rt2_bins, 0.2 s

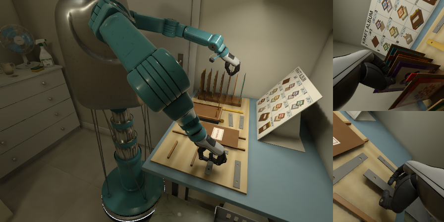R 342 -410 28, 0 0 -100, 81 -59 0, 8, tips 18 30 107, 18 63 108, 6 44 65. L 681 79 202, 26 33 -91, -81 59 -2, 0, tips 16 -41 123, 21 -53 125, 7 -54 124. Base. Camera 82 -811 540, 18 83 -52, 98 -21 -1

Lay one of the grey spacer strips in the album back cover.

0 128 128 131 128 128 128 255 128 128 128 128 128 128 128 128 127 128 128 128 128 128 128 255 128 128 128 128 128 128 128 128 128 128 128 128
